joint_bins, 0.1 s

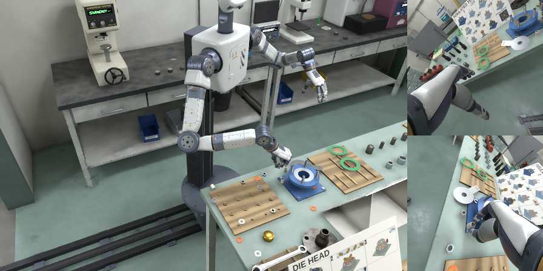R joints 13 37 -25 110 45 -67 -8, 493 -185 874, 0 0 -100, 77 64 0, 3, tips 16 33 124, 16 58 125, 7 45 64, -10 41 57, -21 41 52. L joints 10 49 -6 132 50 -85 17, 448 263 1018, 0 0 -100, -94 34 0, 96, tips 15 12 123, 21 -106 124, 4 -106 125, -13 -107 122, -28 -104 102. Torso joints 776. Base. Camera 853 -1280 1906, -47 64 -61, 81 59 -1

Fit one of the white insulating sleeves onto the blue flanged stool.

138 127 128 126 133 122 126 0 128 129 127 128 128 128 128 128 128 129 128 129 128 128 128 128 128 128 128 128 128 128 255 128 128 128 128 128 128 128 128 128 128 128 128 128 128 128 128 128 128 128
